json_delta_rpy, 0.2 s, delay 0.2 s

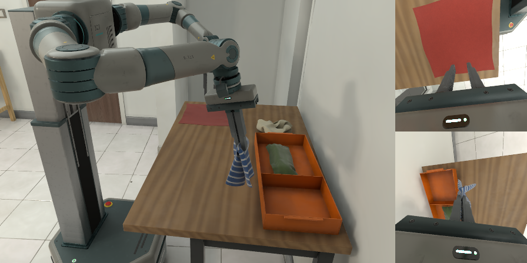R 653 -367 208, 24 0 -97, -94 23 -24, 3. L 487 389 82, 0 -5 -100, -100 0 0, 36. Base. Camera 639 -1117 625, -13 88 -45, 99 14 -1

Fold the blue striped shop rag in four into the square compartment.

{"right": {"position": {"x": 10.6, "y": -3.4, "z": 0.6}, "rotation": {"roll": -0.9, "pitch": -1.0, "yaw": 3.2}, "grip": 0.01}}
